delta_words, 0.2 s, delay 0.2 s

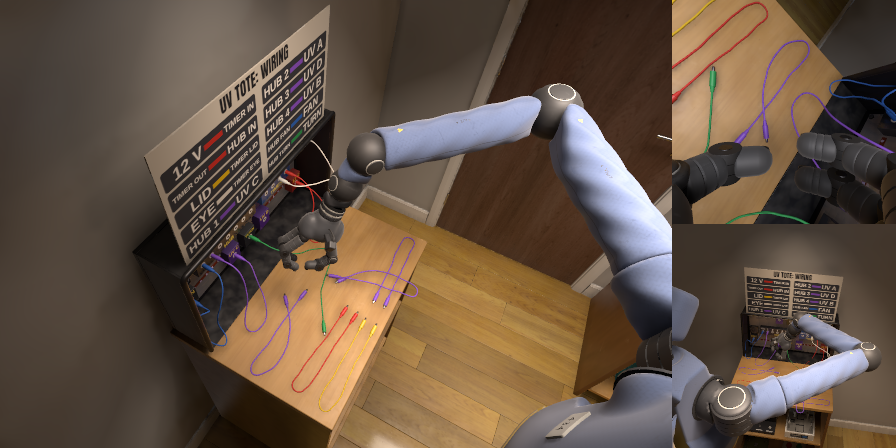R -26 951 589, -37 89 -28, -91 -40 -8, 19, tips 0 -21 159, 15 20 160, -15 20 160. Base. Camera 1132, 5 79 61, 100 -7 0

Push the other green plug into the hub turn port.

R right 13 up 24 near 54 tipaway 4 ccw 28 tipright 14 open 1t500500501i500500500m500501500 B500500500
